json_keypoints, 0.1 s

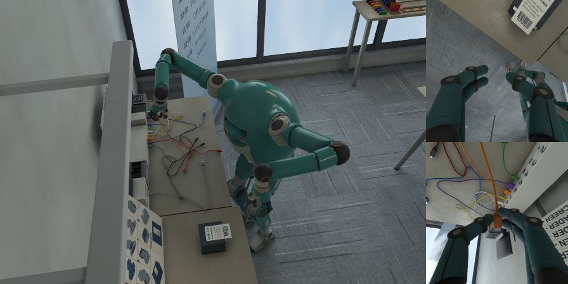R 358 -403 985, -2 -40 -91, 100 -8 2, 9, tips 0 -14 145, 12 9 147, -12 15 147. L 361 404 986, 1 -5 -100, 1 -100 5, 30, tips 0 24 145, 12 -23 146, -12 -23 146. Base. Camera 1071 1097 2312, -42 -59 -69, -79 62 -5
{"right": {"points": [360.1, -354.9, 1094.2, 343.3, -402.2, 984.3, 372.4, -404.7, 984.8], "thumb": [0.0, -14.3, 145.4], "index": [11.5, 9.3, 146.5], "middle": [-11.5, 14.7, 146.7]}, "left": {"points": [360.3, 410.7, 1105.4, 361.3, 379.5, 986.9, 360.9, 429.5, 984.3], "thumb": [0.0, 24.3, 145.4], "index": [11.5, -22.9, 146.5], "middle": [-11.5, -22.9, 146.4]}, "base": [0.0, 0.0, 0.000]}

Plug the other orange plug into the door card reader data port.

{"right": {"points": [343.6, -400.0, 1099.3, 324.5, -447.2, 990.2, 344.1, -451.2, 990.3], "thumb": [0.0, -4.5, 141.6], "index": [11.5, 2.6, 143.8], "middle": [-11.5, 6.1, 143.8]}, "left": {"points": [360.2, 410.6, 1105.5, 361.2, 379.5, 986.9, 360.9, 429.5, 984.4], "thumb": [0.0, 24.1, 145.3], "index": [11.5, -22.9, 146.4], "middle": [-11.5, -23.6, 146.2]}}
